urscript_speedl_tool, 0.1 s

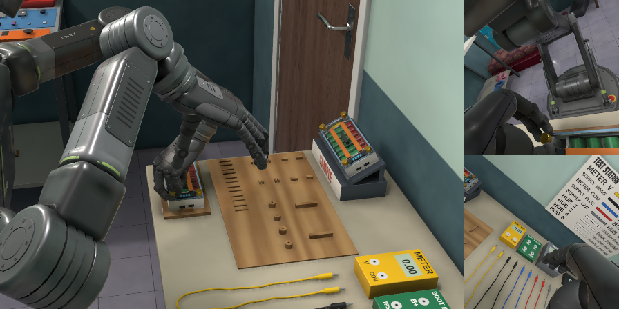R -19 499 811, 0 100 0, 98 0 19, 96, tips 15 -12 123, 21 106 124, 4 106 125, -13 107 122, -28 104 102. L -126 805 1166, 0 100 -1, 80 0 60, 7, tips 15 -35 124, 24 -58 126, 6 -56 125, -10 -42 57, -21 -41 53. Base. Camera 856, 0 52 85, 100 0 0

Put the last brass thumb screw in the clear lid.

speedl(in_tool([0.000, 0.000, 0.000, 0.00, 0.00, 0.00]), a=5) # right
rq_move(0) # right
set_thumb([0.000, 0.000, 0.000]) # right
set_index([0.000, 0.000, 0.000]) # right
set_middle([0.000, 0.000, 0.000]) # right
set_ring([0.000, 0.000, 0.000]) # right
set_little([0.000, 0.000, 0.000]) # right
speedl(in_tool([-0.004, -0.002, -0.007, 0.02, -0.03, 2.22]), a=5) # left
rq_move(255) # left
set_thumb([0.000, 0.000, 0.000]) # left
set_index([0.000, 0.000, 0.000]) # left
set_middle([0.000, 0.000, 0.000]) # left
set_ring([0.000, 0.000, 0.000]) # left
set_little([-0.005, 0.000, 0.014]) # left
set_base([0.000, 0.000, 0.00])
